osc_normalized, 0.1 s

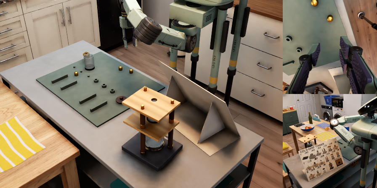R 375 -240 996, 11 18 -98, -85 52 0, 38. Base. Camera 1573 860 1828, -62 -53 -58, -65 76 -1

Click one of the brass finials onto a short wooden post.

[0.001, -0.001, -0.051, 0.000, 0.000, 0.000, 0.37, 0.000, 0.000, 0.000]
